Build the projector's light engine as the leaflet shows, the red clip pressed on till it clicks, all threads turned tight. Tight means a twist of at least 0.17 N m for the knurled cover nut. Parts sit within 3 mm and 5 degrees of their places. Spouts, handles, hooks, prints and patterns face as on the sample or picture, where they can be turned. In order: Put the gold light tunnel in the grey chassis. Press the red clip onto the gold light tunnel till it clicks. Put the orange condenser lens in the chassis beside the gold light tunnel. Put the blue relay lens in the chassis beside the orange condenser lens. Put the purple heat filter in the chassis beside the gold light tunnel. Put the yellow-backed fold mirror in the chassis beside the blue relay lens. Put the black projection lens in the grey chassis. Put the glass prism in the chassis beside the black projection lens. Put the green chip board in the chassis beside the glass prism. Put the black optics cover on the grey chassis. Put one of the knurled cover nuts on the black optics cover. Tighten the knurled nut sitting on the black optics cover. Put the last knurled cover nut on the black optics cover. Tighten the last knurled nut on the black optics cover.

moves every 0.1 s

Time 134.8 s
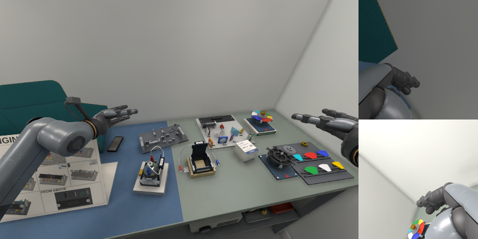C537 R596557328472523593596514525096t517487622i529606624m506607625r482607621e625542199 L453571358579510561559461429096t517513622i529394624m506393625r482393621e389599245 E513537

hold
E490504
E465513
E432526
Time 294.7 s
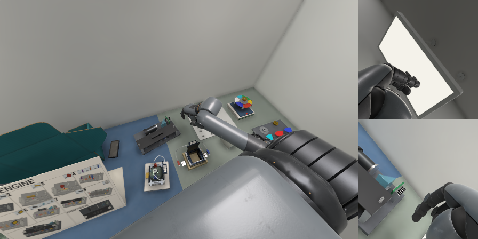C554 R516654362499600503434497575027t517516624i526577625m506544574r487540566e595605279 L398466263539424552587549506096t517513622i529394623m506393625r482393621e398601221 E470554

R549508520499496500500
R548508520499496500500
R548508520499497499500
R547509519499497499500
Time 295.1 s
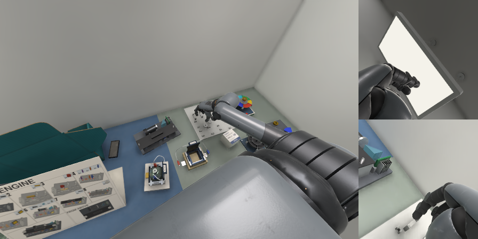C554 R537658370500600501430499571032t517513624i526579625m506544575r487540566e605594281 L398466263539424552587549506096t517513622i529394623m506393625r482393621e398601221 E470554

R540512517499497500500
R531515513499497500500
R517516507
R505515502
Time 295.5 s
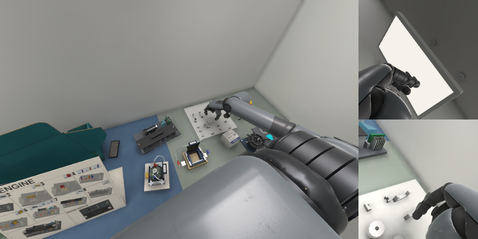C554 R550663376500600500427500569032t517513624i526579625m506544575r487540566e607589285 L398466263539424552587549506096t517513622i529394623m506393625r482393621e398601221 E470554

R500509500
hold
hold
hold
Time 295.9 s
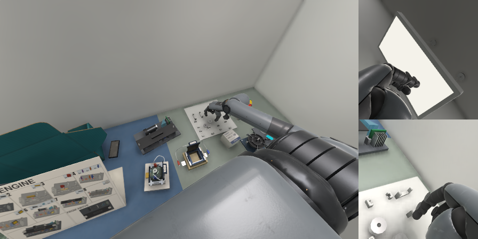C554 R551667376500600500427500569032t517513624i526579625m506544575r487540566e606590285 L398466263539424552587549506096t517513622i529394623m506393625r482393621e399601221 E470554

R500504499t500505500i500497500
R500509499t500507500i500495500
R500513500
R500515500i500495500
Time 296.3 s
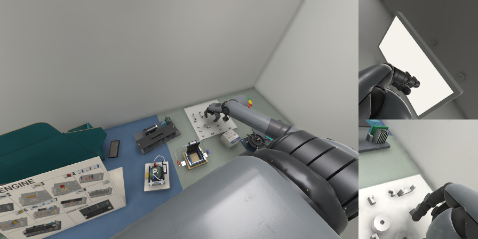C554 R551670376500600500427500569024t517519624i526575625m506544575r487540566e605592285 L398466263539424552587549506096t517513622i529394623m506393625r482393621e399601221 E470554

R500514500t500504499i500496499m500500499
R500513500500499499500t500513497i499487497m500500497r500500498
R500509500t500502500i500497500m500499500r500501500
R500507500t500508499i499492499m500500499r500500498
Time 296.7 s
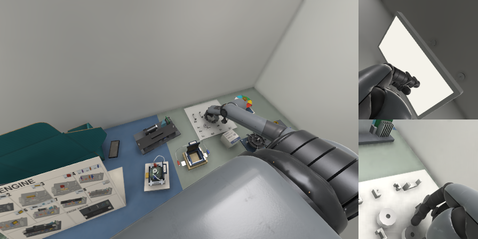C554 R551676376501600500427500568011t517527622i525566623m506544573r487540565e603594286 L398466263539424552587549506096t517513622i529394623m506393625r482393621e398601221 E470554

Rt500493501i501506502m500500502r500500501
hold
Rt500493501i501507501
Rt499497500i500503500r500500501
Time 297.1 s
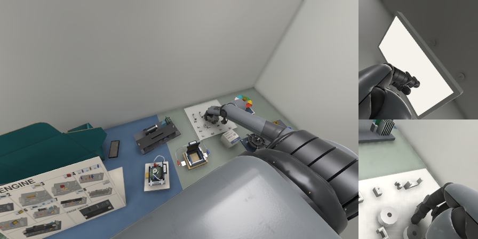C554 R551676376501600500427500568020t517521623i526571625m506544575r487540566e603594286 L398466263539424552587549506096t517513622i529394623m506393625r482393621e399601221 E470554

Rt500503500i500496500
Rt500506500
Ri499495500
Rt500504500i500494500
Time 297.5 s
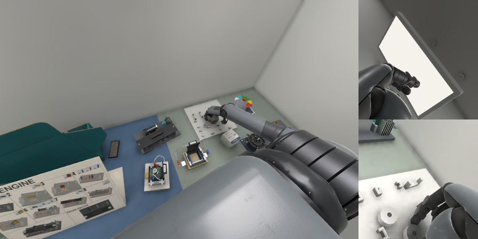C554 R551676376501600500427500568014t517525623i525568625m506544575r487540567e603594286 L398466263539424552587549506096t517513622i529394623m506393625r482393621e399601221 E470554

Rt500504500i500495500
Ri500494500
Rt500501500i500498500
Rt500504499i499494498m500500499r500500499
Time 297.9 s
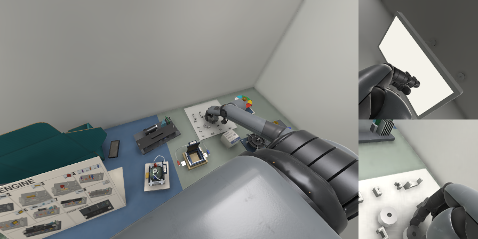C554 R551676376501600500427500568011t517526624i525564626m506544575r487540567e603594286 L398466263539424552587549506096t517513622i529394623m506393625r482393621e399601221 E470554

Rt501509498i499491497m500500497r500500497
Rt501510497i499490496
Rt501512497i499489497m500500497r500500497
Rt502511497m500500497r500500497
